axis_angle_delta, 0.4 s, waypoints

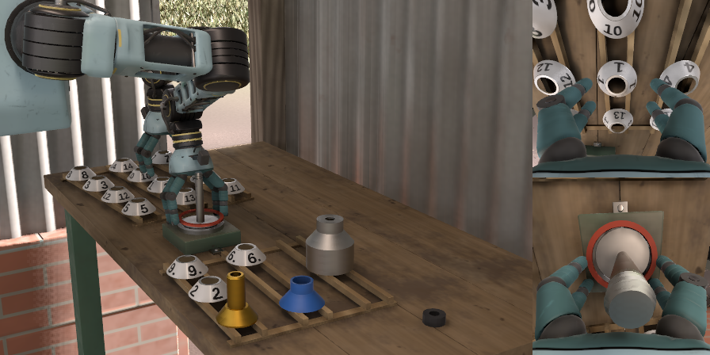R 376 12 49, -1 -25 -97, -100 2 1, 87, tips 19 -51 131, 19 53 131, -19 50 131, -19 -50 131. L 418 298 72, 0 0 -100, 99 12 0, 76, tips 19 46 131, 19 -46 131, -19 -46 131, -19 46 131. Base. Camera -206 -1428 599, 44 85 -29, 89 -46 -2

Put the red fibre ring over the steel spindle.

right position: 0.0 0.0 -0.3; rotation: -0.14 0.93 0.33 0.3; gripper: 8.6; middle: 0.0 0.0 0.0; ring: 0.0 0.0 0.0
left position: 0.0 0.0 0.0; gripper: 7.5; thumb: 0.0 0.1 0.0; index: 0.0 0.0 0.1; middle: 0.0 0.0 0.1; ring: 0.0 0.0 0.0
base: 0.0 0.0 0.0
